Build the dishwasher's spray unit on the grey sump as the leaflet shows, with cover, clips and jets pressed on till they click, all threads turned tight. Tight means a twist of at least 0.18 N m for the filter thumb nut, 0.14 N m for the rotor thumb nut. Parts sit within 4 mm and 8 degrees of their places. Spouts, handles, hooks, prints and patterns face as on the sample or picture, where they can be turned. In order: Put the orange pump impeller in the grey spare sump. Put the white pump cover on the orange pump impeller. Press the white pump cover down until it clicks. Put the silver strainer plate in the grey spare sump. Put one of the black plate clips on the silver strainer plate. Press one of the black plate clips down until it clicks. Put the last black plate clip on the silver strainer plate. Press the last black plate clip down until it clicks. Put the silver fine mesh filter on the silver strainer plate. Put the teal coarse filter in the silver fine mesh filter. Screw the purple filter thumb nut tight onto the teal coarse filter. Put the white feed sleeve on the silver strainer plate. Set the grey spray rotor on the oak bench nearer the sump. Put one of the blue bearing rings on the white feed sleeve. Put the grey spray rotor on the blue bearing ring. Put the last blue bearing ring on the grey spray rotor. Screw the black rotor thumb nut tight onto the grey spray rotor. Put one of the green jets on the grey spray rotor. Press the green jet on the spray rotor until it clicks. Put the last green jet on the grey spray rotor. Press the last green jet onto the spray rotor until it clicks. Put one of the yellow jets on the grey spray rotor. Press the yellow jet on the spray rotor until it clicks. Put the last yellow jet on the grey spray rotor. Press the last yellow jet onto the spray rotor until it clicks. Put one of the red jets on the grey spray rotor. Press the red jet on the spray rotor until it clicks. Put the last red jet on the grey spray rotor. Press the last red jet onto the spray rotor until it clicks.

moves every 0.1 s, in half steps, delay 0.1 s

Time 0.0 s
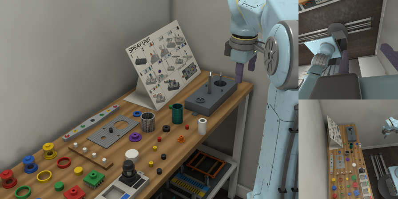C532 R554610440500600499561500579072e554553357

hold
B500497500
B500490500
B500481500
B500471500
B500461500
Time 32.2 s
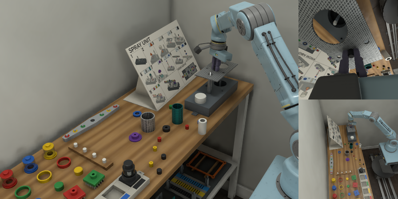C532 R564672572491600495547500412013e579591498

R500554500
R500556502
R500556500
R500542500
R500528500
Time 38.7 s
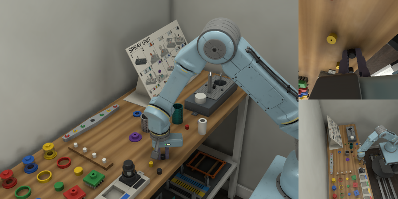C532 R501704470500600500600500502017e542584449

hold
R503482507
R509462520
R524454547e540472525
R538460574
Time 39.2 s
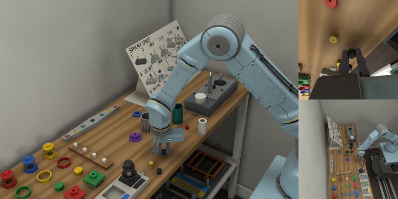C532 R503698475500600500600500502017e547580451

R544464585
R544466585
R543466587
R545466587
R545464587
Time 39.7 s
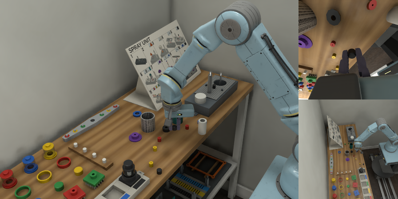C532 R515688498500600500600500502017e558576462

R545466587
R543468587
R543466587
R545466587
R545466587
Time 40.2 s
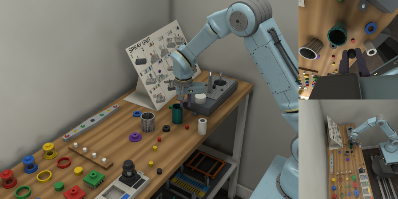C532 R528679523500600500600500502017e567576472

R544466585
R544466585
R545466587
R545466589
R541466587
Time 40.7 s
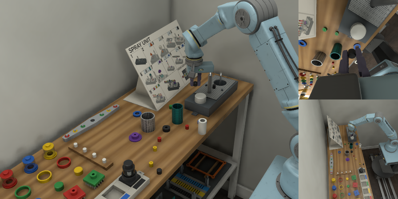C532 R540670546500600500600500502017e574579482

R543464587
R543466587
R544470585
R542490585
R537518576
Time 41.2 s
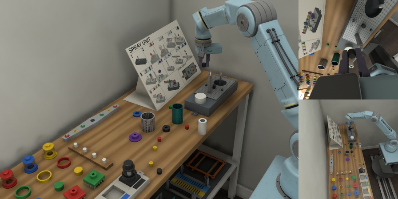C532 R552662570500600500600500502017e579588495

R522558549
R509588520
R501596504
R500590502
R500564500500500498500
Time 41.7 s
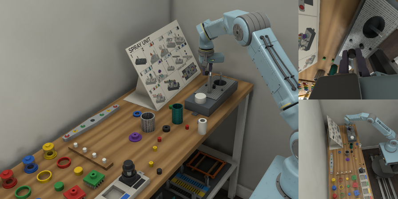C532 R555683577499600500600501502017e578599504

R498536498
R498518498
R500510500
hold
R500502500
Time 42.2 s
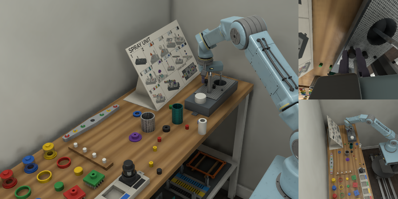C532 R555689576500600500600500502017e577602506

hold
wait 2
R502508500
R504516501
R502518500
R500514500
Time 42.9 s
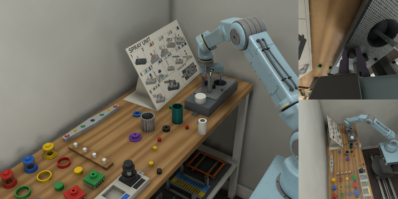C532 R555691576500600500600500502017e577603506

R500510500
hold
hold
R500504500500500500510
R500504500500500500507
hold
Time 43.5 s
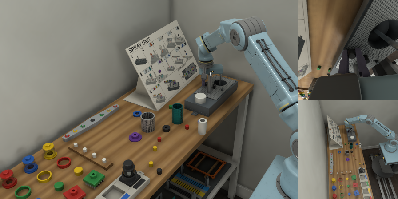C532 R555692576500600500600500502024e577603507

hold
R500496500
R498486500
R498476500
R498474500
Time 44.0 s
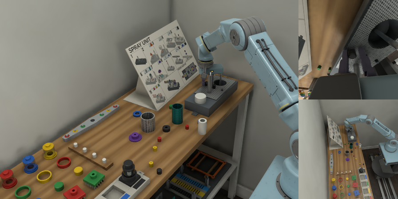C532 R555691576500600500600500502024e577602506

R498484500
R498492500
R500498500
hold
R502500500500500500483
